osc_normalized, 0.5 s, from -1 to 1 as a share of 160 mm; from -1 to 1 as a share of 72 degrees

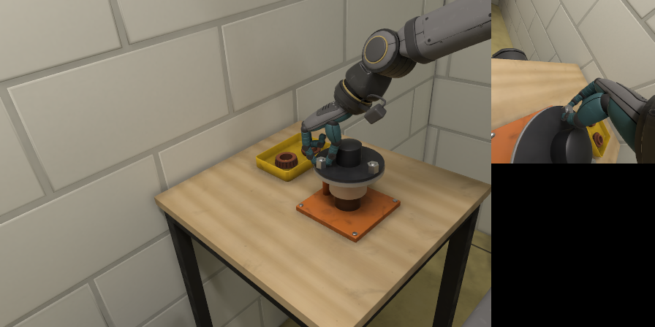R 475 85 125, 0 0 -100, 89 46 0, 5, tips 12 26 104, 13 51 105, 6 37 57. Base. Camera 67 562 504, 69 -52 -51, -65 -75 -12

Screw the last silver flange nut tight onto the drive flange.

[-0.007, 0.003, -0.005, 0.000, 0.005, -0.498, 1.00, 0.000, 0.000, 0.000, 0.000, 0.000, 0.000, 0.000, 0.001, -0.009, 0.000, 0.000, 0.000]
